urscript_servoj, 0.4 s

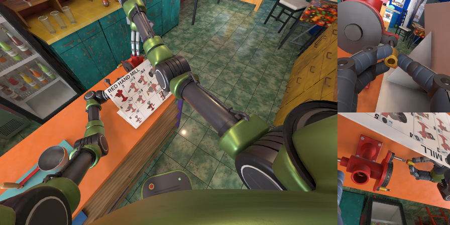R joints -18 72 47 -18 -89 -145, 785 -14 348, -9 8 -99, -93 34 11, 126, tips 0 -75 146, 12 74 147, -12 74 147. L joints 9 33 49 99 -99 5, 739 97 172, 65 -76 0, -73 -63 26, 5, tips 0 12 145, 12 -10 146, -12 -12 146. Torso joints 653. Base. Camera 102 -14 782, 49 -12 -87, -23 -97 0
servoj([-0.3122, 1.2489, 0.8137, -0.3169, -1.5581, -2.5359]) # right
rq_move(0) # right
set_thumb([0.000, -0.075, 0.146]) # right
set_index([0.012, 0.074, 0.147]) # right
set_middle([-0.012, 0.074, 0.147]) # right
servoj([0.1578, 0.5716, 0.8597, 1.7234, -1.7200, 0.0792]) # left
rq_move(244) # left
set_thumb([0.000, 0.012, 0.145]) # left
set_index([0.012, -0.010, 0.146]) # left
set_middle([-0.012, -0.012, 0.146]) # left
set_torso([0.653])
set_base([0.000, 0.000, 0.0000])

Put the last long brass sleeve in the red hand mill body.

servoj([-0.3122, 1.2485, 0.8146, -0.3169, -1.5586, -2.5360]) # right
servoj([0.1470, 0.5435, 0.9113, 1.7219, -1.6643, 0.1003]) # left
rq_move(255) # left
set_thumb([0.000, -0.003, 0.139]) # left
set_index([0.012, 0.001, 0.141]) # left
set_middle([-0.012, 0.002, 0.141]) # left
set_base([0.000, 0.000, -0.0003])
